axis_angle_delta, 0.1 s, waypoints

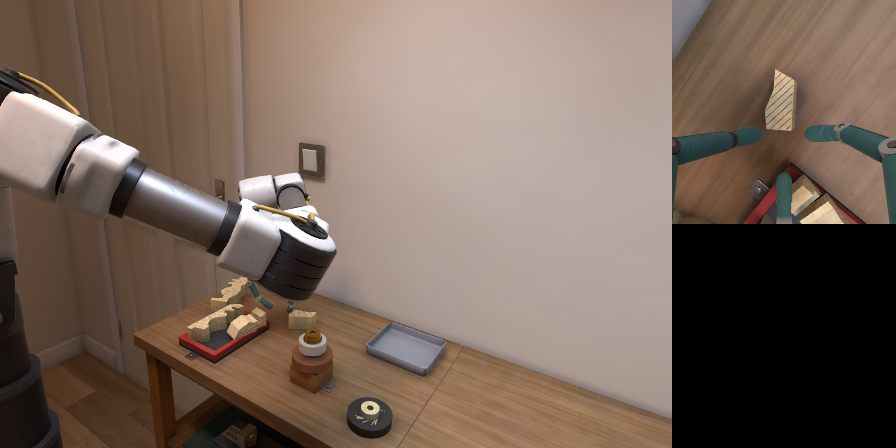R 547 -102 875, 24 -1 -97, -93 -28 -23, 49, tips 0 -30 199, 26 15 200, -27 16 199. Base. Camera -67 -821 1394, 70 64 -31, 68 -73 4

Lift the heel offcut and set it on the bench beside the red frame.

position: 2.9 -1.3 -1.0; rotation: 0.35 -0.10 -0.93 10.5; gripper: 4.0; index: 0.0 0.0 0.0; middle: 1.0 -0.5 -0.2
base: 0.0 0.0 0.0
